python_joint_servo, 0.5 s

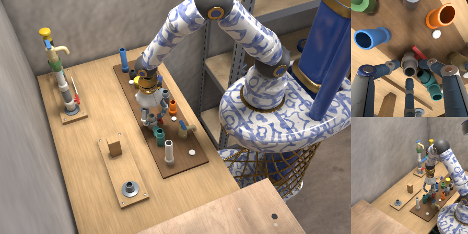R joints 5 35 -19 118 22 32 -144, 438 -141 80, 0 1 -100, -25 97 1, 43, tips 0 -30 146, 26 15 146, -25 15 147. Torso joints 554. Base. Camera 681 648 1091, -25 -58 -78, -91 40 0
arm.servo_j([0.079, 0.605, -0.336, 2.053, 0.380, 0.550, -2.517])
arm.gripper.move(0.043)
arm.move_thumb(0.000, -0.030, 0.146)
arm.move_index(0.026, 0.015, 0.146)
arm.move_middle(-0.025, 0.015, 0.147)
torso.move(0.554)
base.move(0.000, 0.000, 0.000)

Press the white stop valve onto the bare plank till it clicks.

arm.servo_j([0.088, 0.615, -0.327, 2.056, 0.387, 0.533, -2.523])
arm.gripper.move(0.038)
arm.move_thumb(0.000, -0.025, 0.146)
arm.move_index(0.022, 0.012, 0.146)
arm.move_middle(-0.020, 0.012, 0.147)
